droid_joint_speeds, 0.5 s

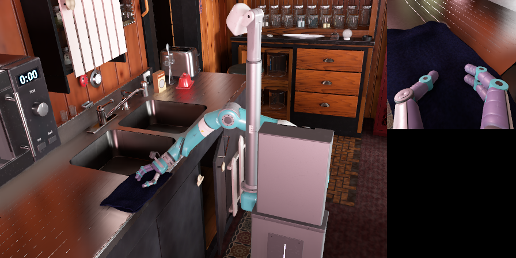R joints -96 66 70 90 47 -63, -151 600 931, -70 56 -44, 55 82 17, 39, tips 0 -27 122, 10 27 123, -10 26 123. Torso joints 582. Camera -1278 -195 1839, 81 38 -45, 40 -91 -7

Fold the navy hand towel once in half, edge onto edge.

[0.19, -0.05, 0.11, -0.20, 0.20, -0.10, 0.63, 0.000, 0.000, 0.000, 0.000, 0.000, 0.000, 0.000, 0.000, 0.000, 0.000]
